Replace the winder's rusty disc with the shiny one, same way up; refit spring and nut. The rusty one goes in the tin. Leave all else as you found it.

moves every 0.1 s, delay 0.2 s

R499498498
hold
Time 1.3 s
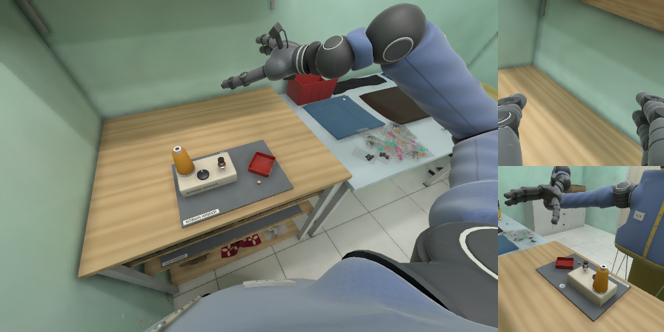C551 R500556392429529564557470577153t500408677i515590678m485590678e658579338

hold
hold
R499499499
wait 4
R498499498499501501500t500501500i500499500m500499500
R497500495491503505500t500509500i500491500m500491500
R496502491482507509500t500512500i500488500m500488500
R495503489476510512500t500511499i500489499m500489499
R494504488473511513500t500508499i500490499m500490499
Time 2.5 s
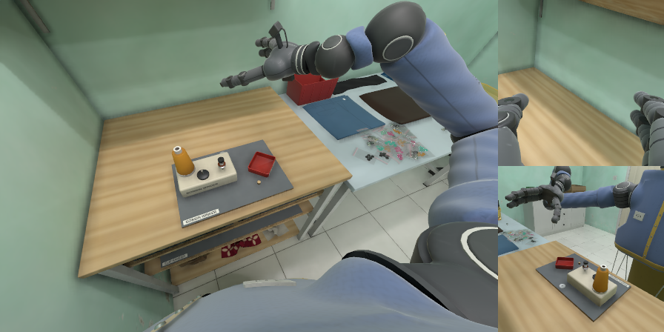C551 R499557390430532564562484577143t500416677i515582679m485582679e656577340

R494505488471513514500t500507500i500489500m500489500
R495505488471514514500t500506500i500488500m500488500
R494505487471516514500t500506500i500488500m500488500
R495505487471517513500t500507500i500488500m500488500
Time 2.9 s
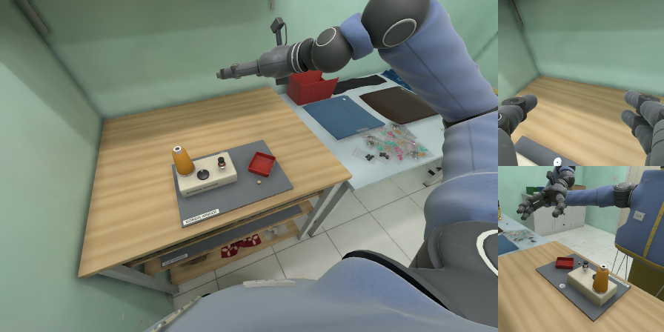C551 R497561385434545560575533558117t500427677i515566678m485566678e649569349

R494505487470518513500t500508500i500488500m500488500
R494505487471519513500t500508500i500488500m500488500e484475514
R494505487471520512500t500509500i500495500m500495500e491468510
R494505487472522512500t500509500i500495500m500495500
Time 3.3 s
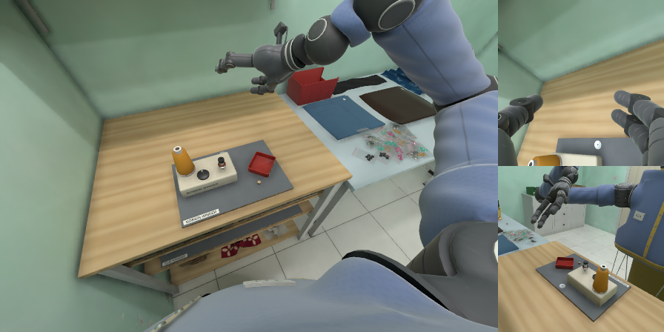C551 R496563380438555556576562522096t500435677i515554678m485554678e641560356

R494505487473522511500t500510500
R494505487474522511500t500510500e499459500
R494505487473525511500t500501500i500496500m500496500e498457500
R494505486472528511500t500509499i500490499m500490499e492461503
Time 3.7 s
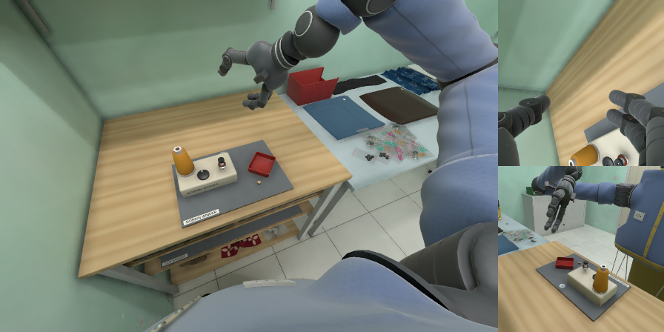C551 R494567375445566551563573472080t500447677i515549678m485549678e637543360

R493506486472529511500t500503500i500498500m500498500e488463502
R493507485473530510500t500512499i500495500m500495500e488466502
R493507485473532510500t500498500i500505500m500505500e486468502
R493507485474533509500t500497500e484472503
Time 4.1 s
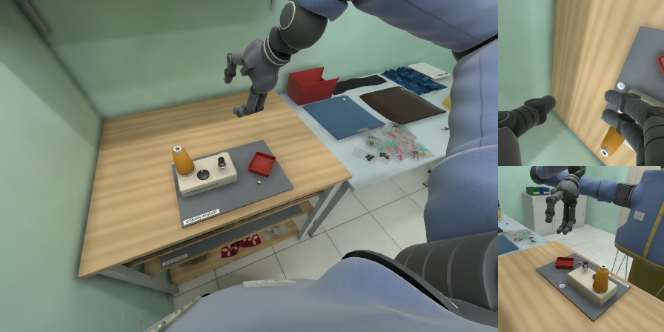C551 R492570370453577543529560425069t500453676i515544678m485544678e631526361

R493506486475535508500i500505500m500505500e483474504
R493507485476536507500e481475504
R493507485476537506500e480477504
R493507485477539505500e479478504
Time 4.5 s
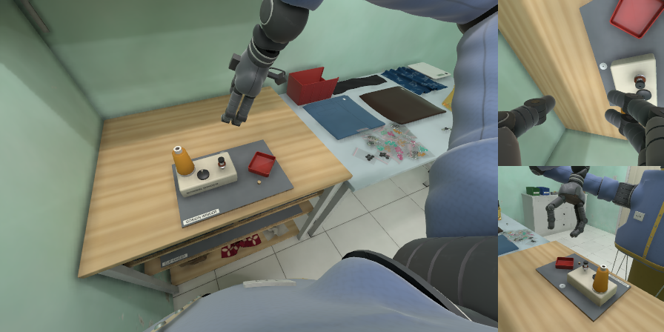C551 R490574364463586535479528407075t500451676i515548678m485548678e622513364

R493507485478540504500e478480504
R493508484480540503500e478480503
R492508484481541502500e479468497
R492508485482541501500e482453487
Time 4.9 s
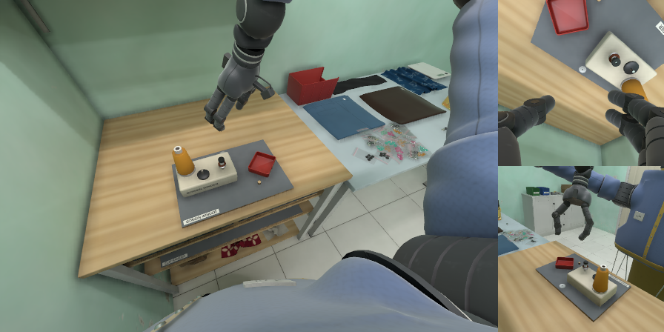C551 R487578357474593524429498430075t500451676i515548678m485548678e612503365

R493506485484541500500e482445481
R494506486486540499500e481444477
R493507487487539498500e478458483
R494507488489537497500e478479495
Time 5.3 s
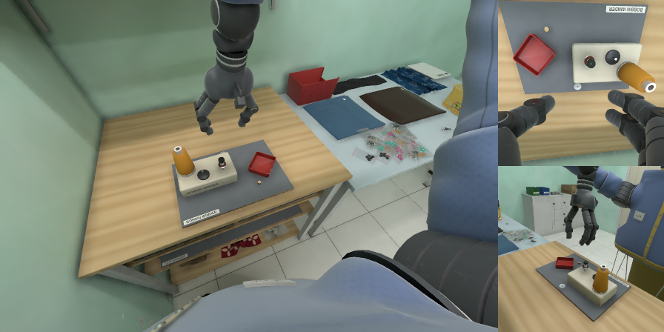C551 R485582351486598514402488484076t500451676i515548678m485548678e602480359

R494506488490535497500e478482496
R495506488492533496500e480485497
R495505489493530496500e482495502
R496504490495525496500
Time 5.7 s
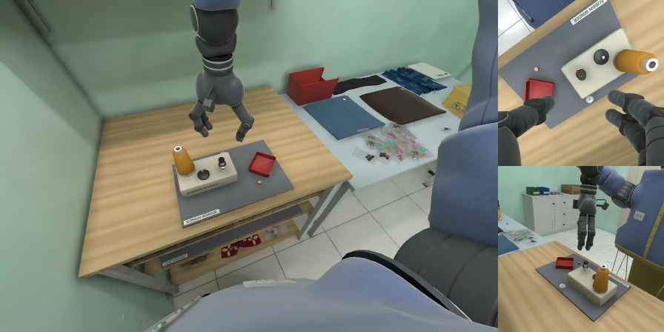C551 R483585346497600504409495542076t500450676i515548678m485548678e591470356

R497502494497516498500
hold
hold
hold
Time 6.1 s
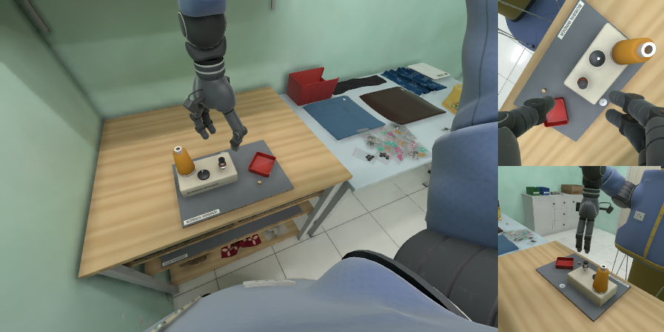C551 R482587344500600500419500559076t500450676i515548678m485548678e587471357

R499499499
hold
R499499499
R498498498
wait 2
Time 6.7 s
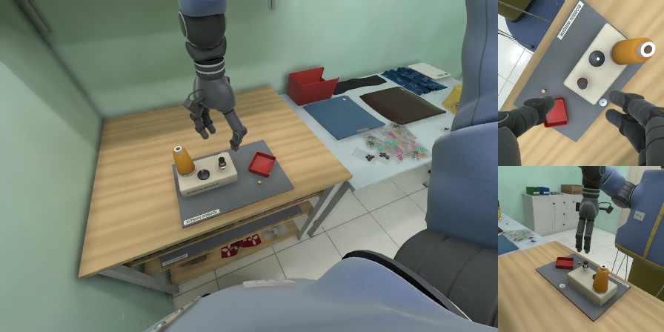C551 R482586344500600500419500559076t500450676i515548678m485548678e587471357

hold
R499504498500500499500t500507492i500492490m500492490
R498509497500501499500t500511487i500488485m500488485
R497514496500503499500t500513484i500487484m500487484
R497515496500504500500t500511489i500489491m500489491
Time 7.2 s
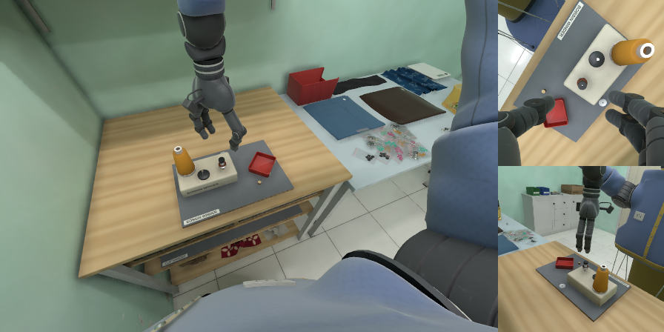C551 R482588344500600500419500559066t500455672i515543673m485543673e585472358

R498516497500505500500i500491496m500491496
R499516497500505500500i500497499m500497499e497510507
R499516497500506500500t500502500i500496500m500496500e497510506
R498516498501506500500t500503500i500498500m500498500e497510507
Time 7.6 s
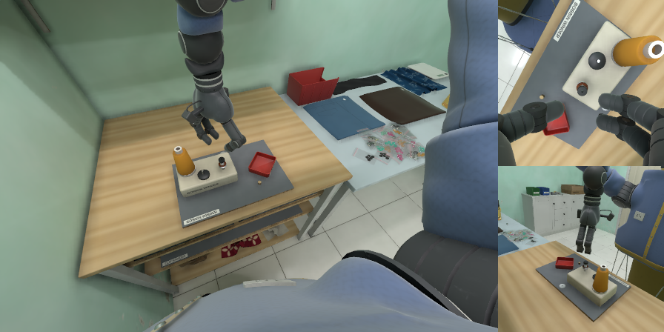C551 R481596343501600500424501565038t500469659i515529660m485529660e583476362

R499517498500505500500t500495504i500497499m500497499
R499516498500505500500t500503500i500499500m500499500
R500516499t500503499
R499515499501502501500
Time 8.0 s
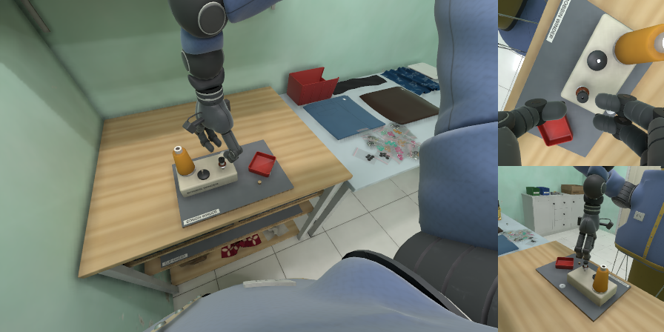C551 R481602342501600500428501570037t500468660i515527660m485527660e580480365

R499514499
R499512499500501500500
R500509499
R499506499e500503502
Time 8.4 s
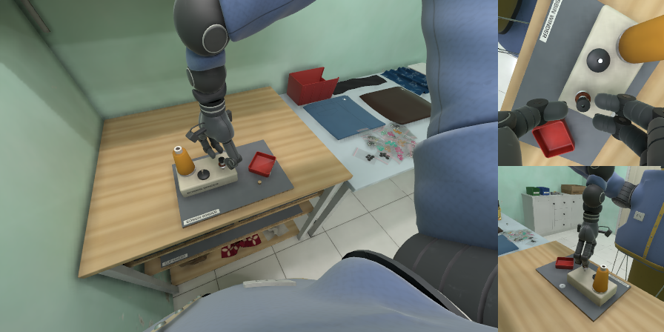C551 R481609342500600500430500572032t500472659i515527660m485527660e579484367

R499502499
hold
hold
R500500499500499500500t500504500i500495500m500495500
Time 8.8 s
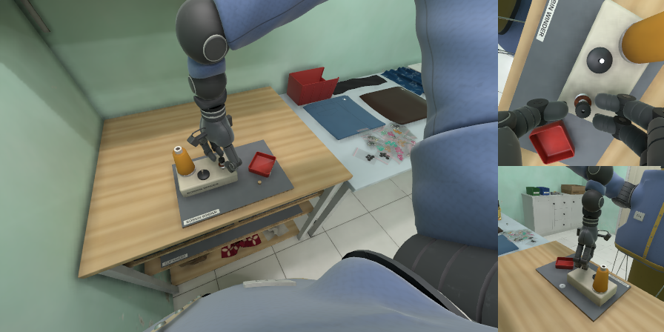C551 R481611342500600500431501572032t500472659i515527660m485527660e578485368

R499500499501498500500
R499500498501497500500t500504500i500495500m500495500
R499499498500497500500t500503500i500495500m500495500
R500499499500498500500t500503500i500495500m500495500
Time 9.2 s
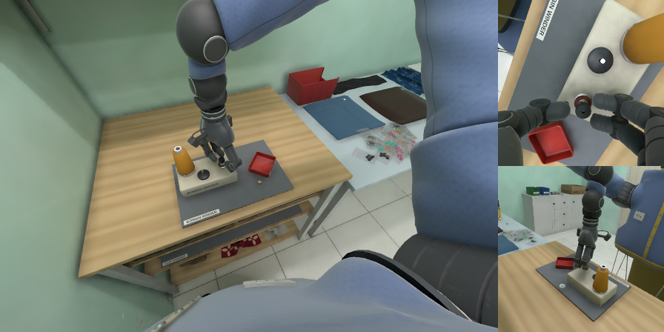C551 R481612342500600500429500570023t500476659i515522660m485522660e578485368

R500499499500498500500t500503500i500495500m500495500
R499499499500497500500t500504500i500495500m500495500
Rt500504500i500495500m500495500
R499499499500498500500t500504500i500495500m500495500
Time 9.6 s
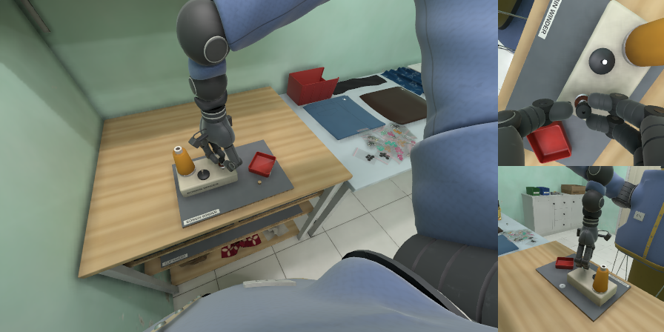C551 R481612342500600500426500568015t500479659i515516660m485516660e578485368

R500499499500494500500t500504500i500495500m500495500
R500499499500478500500t500504500i500500499m500500499
R501499499500462500500t500502498i500497498m500498498e502497498
R500499500500453500500t500504496i500494496m500495497
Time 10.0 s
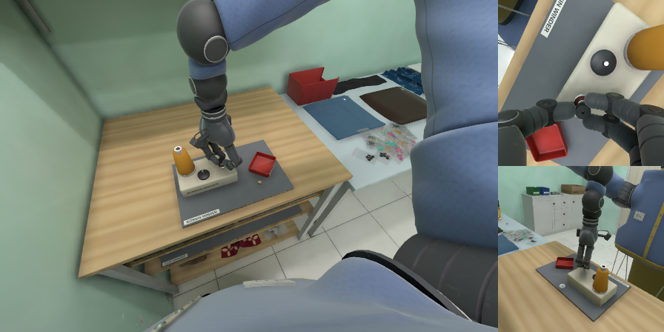C551 R481611342500600500417500556008t500483659i515514661m485513661e578485368

R499498500501451500500t500506495i500491496m500492496
R499499500500450500500i500492496e501497497
R500498500500450499500t500507497i500492497m500493497
R500498500501450499500
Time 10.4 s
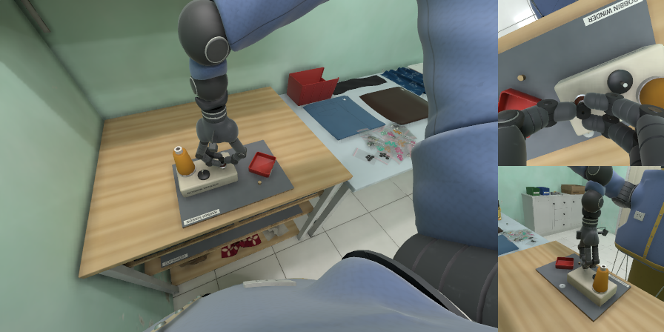C551 R481612343500600500401500489006t500484658i515512660m485512660e578483367

R499498500501451500500e501496498
R499498500500451500500t500507496
R499498500500451500500e500496497
R498499500500451500500
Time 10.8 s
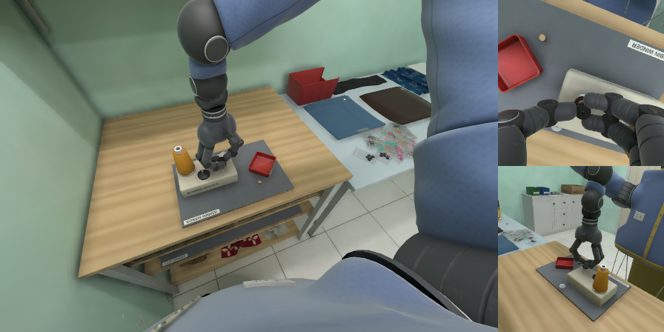C551 R481612343500600500433500426006t500484658i515512660m485512660e578481366

R498498500500450500500e499495497
R498498500501451499500
R498498499501451500500
R498498499500450500500e500496497
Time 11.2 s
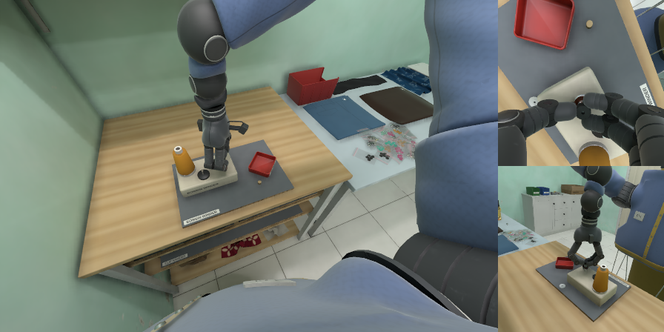C551 R480612343500600500498500400006t500484658i515512660m485512660e576478364

R498498499500451500500
R498498498501451500500
R498499498500450500500e500496498
R498499498500451499500
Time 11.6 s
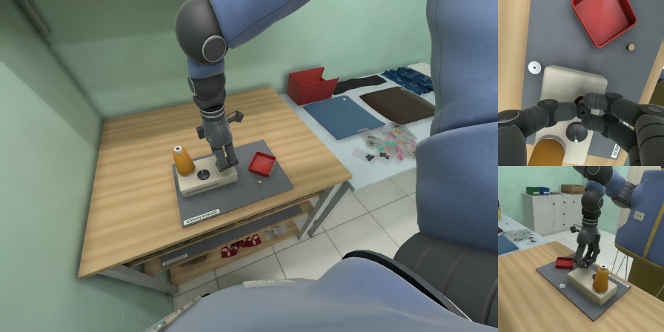C551 R480611343500600500572500430006t500484658i515512660m485512660e575477363

R498498498500451499500e498494497
R499498498500450500500
R499498498500450500500e501495497
R499498497500451500500
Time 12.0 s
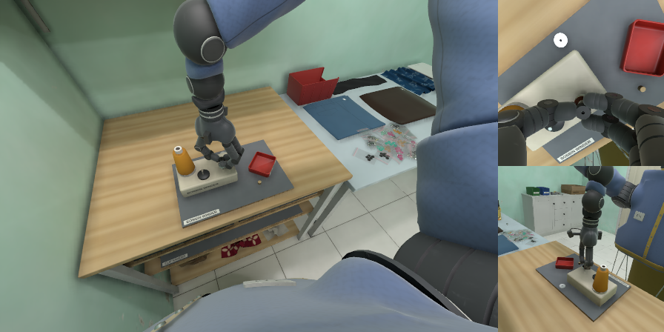C551 R480611343500600500599500487006t500484658i515512660m485512660e574474362

R499498497500451500500e500494497
R500498498500451500500
R500498498500450500500e500495496
R500498498500451500500
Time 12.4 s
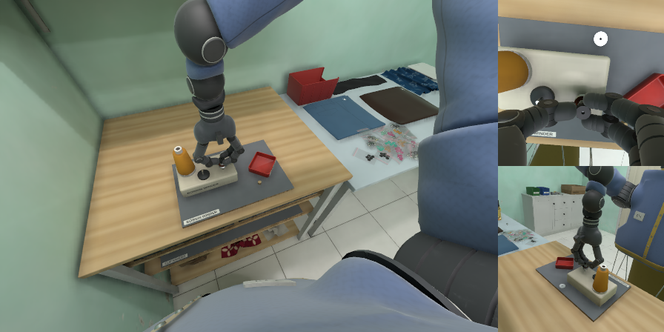C551 R480612342500600500583500555006t500484658i515512661m485512660e573471360

R500498498500451500500
R501499498500450500500e501496497
R501498498500450500500
R501498498500451500500
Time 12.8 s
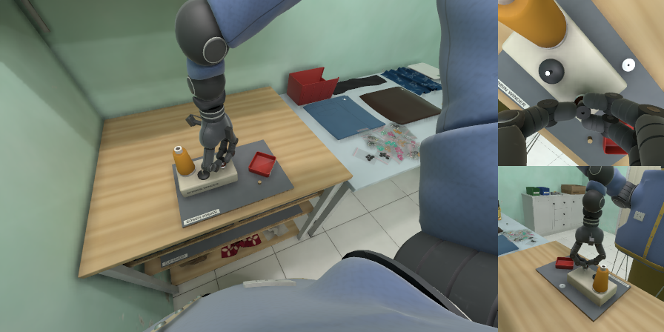C551 R480611342500600500525500597006t500484658i515512660m485512660e573469359

R501499499500452500500e500496497
R500498499500466500500
R500498498501484500500t500506497m500494497
R499499498500495500500t500502499i500497499m500497499e493486489
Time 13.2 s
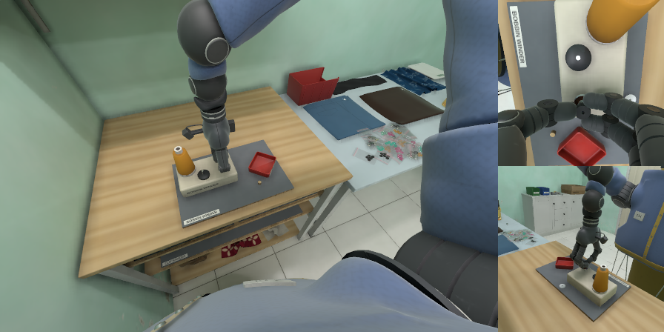C551 R481612342500600500463500593006t500484658i515512661m485512660e572467357

R499499498500498499500t500499500i500501500m500501500e483468477
R500498498t500498500i500502500m500502500e485472479
Rt500497500i500503500m500503500e496489491
R500499500500501501500t500496499i500503499m500503499
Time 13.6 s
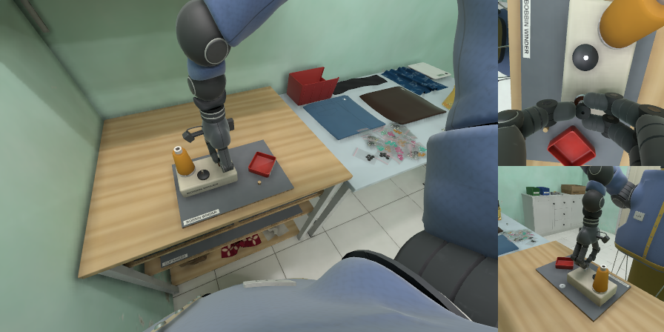C551 R481611342501600500458500591010t500482658i515514661m485514661e567457351

Rt500491500i500512499m500511499
R499499499500501500500t500494500i500513499m500512499
Ri500508500m500508500
Ri500502500m500502500
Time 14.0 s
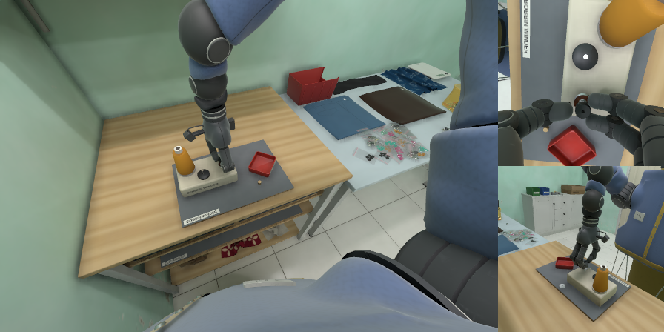C551 R481611342500600500459500591028t500475658i515525660m485524660e567457350

Ri500499500
R500499499500501500500
R500499499500516500500i500499500e511517514
R499499499500535500500
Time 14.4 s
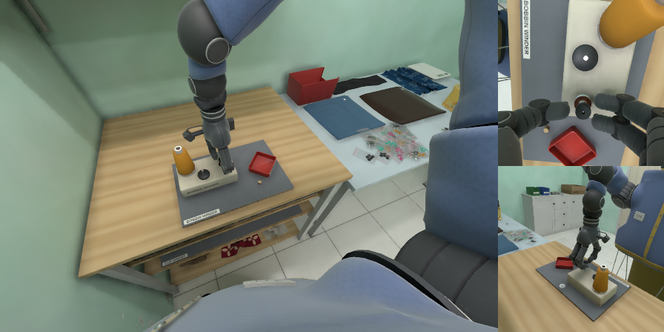C551 R481611342500600500461500592028t500474658i515525660m485525660e567457350

R499499499500547500500
R498499499501549500500
R497499498501548500500
R497499499500548500500e503508506
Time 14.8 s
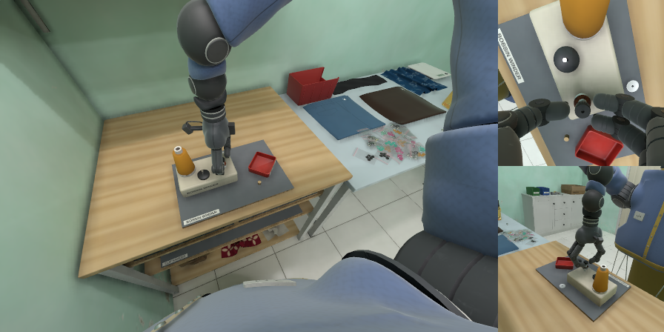C551 R481611342500600500518500598028t500474658i515525660m485525660e570463355

R499499500500548500500
R499499500500548500500e504506504
R498499500500548501500
R498498500500549500500e504506504
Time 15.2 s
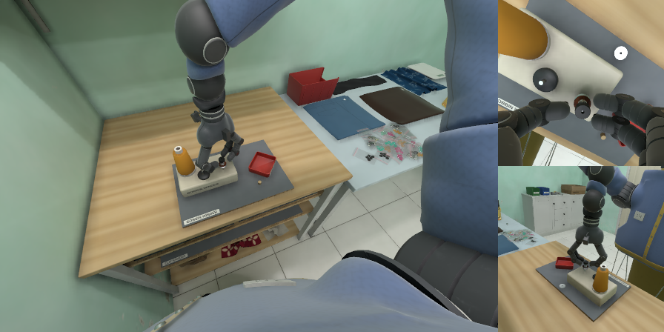C551 R480611342500600500577500563028t500474658i515525660m485525660e571466357

R499499500500550500500
R499499500500550500500e503506504
R499499500500550500500
R500499500500550500500e504507504
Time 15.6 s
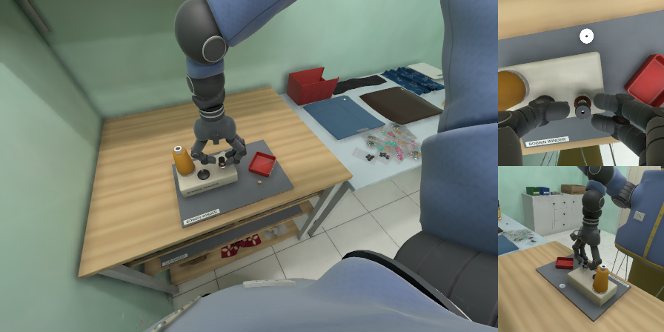C551 R480611343500600500599500487028t500474658i515525660m485525660e572469359

R500499500500550500500
R500499500501551500500e505507505
R500499500500551500500
R500499499500549500500e504506504
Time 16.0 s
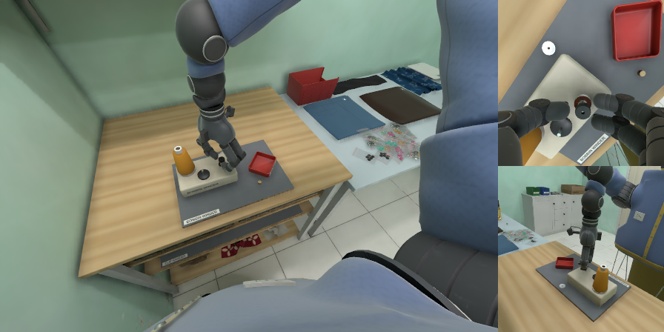C551 R480611343500600500571500430028t500474658i515525660m485525660e574471360

R501499499500548500500
R500499499500548500500e504506503
R500499499500548500500
R500499499500548500500e504506503
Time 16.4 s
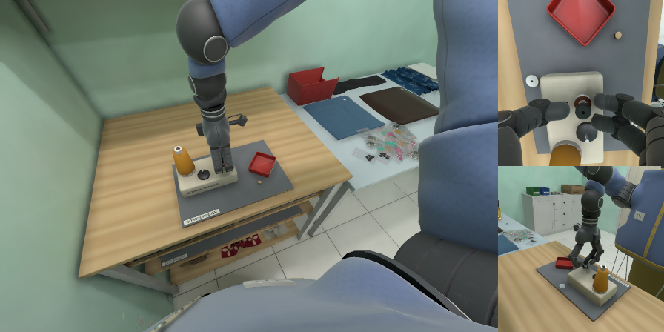C551 R480611344500600500499500400028t500474658i515525660m485525660e575473362

R501499498500549500500
R501499498500549500500e504507504
R500499498500548500500
R500499498500548500500e504506503
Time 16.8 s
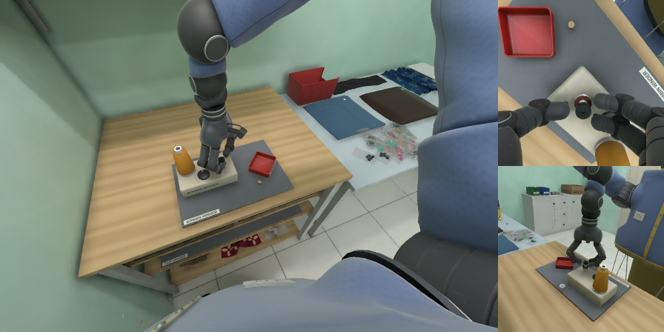C551 R481611343500600500441500419028t500474658i515525660m485525660e576476363

R500499498500548500500
R500499498500548500500e504506503
R500499498500548500500
R499499498500548500500t500502500i500498500m500499500e503506503
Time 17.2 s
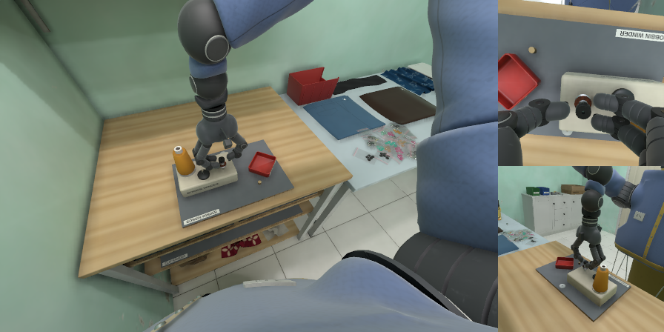C551 R481611343500600500403500477028t500474658i515525660m485525660e577478364

R499499498500548500500t500503500i500497500m500497500
R498499498501549500500t500501500i500499500m500499500e502506504
R499499497501548500500t500502499i500498499m500498499
R499499497500535500500t500499500i500499500m500500501e502504502
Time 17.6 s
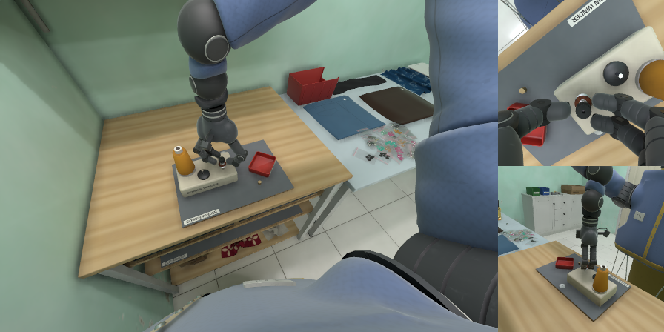C551 R481611343500600500411500546024t500476658i515523660m485523660e577480365

R499499498500517500500t500501500i500498500m500499500
R499499499500504500500t500501501m500498501
Rt500501500m500499500
Rt500499500i500500501
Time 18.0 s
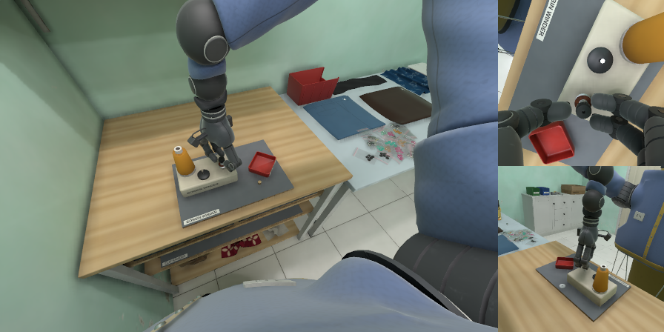C551 R481611342500600500431500572022t500477658i515521660m485522660e577481366

R499499499500499500500t500501500i500499500m500499500
R499499499500498500500t500504500i500495500m500495500
R499499499500498500500
R499499499500498500500t500504500i500495500m500495500
R499498499500497500500t500503500i500495500m500495500
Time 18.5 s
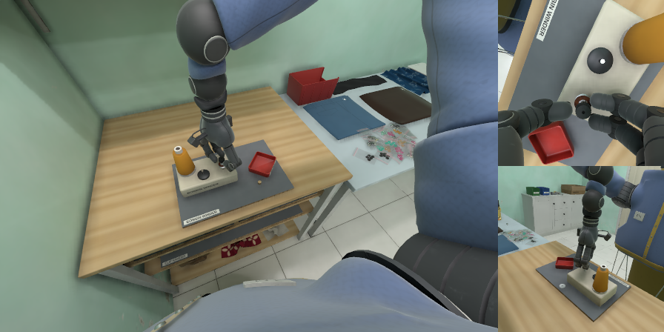C551 R481611342500600500429500571015t500480658i515517660m485518660e577481366

R499498499500497500500t500503500i500495500m500495500
R500499499500486500500t500498500i500499500m500495500
R500499499500467500500t500500499m500499499e502498499
R500499500500454500500t500502498i500499498m500499498
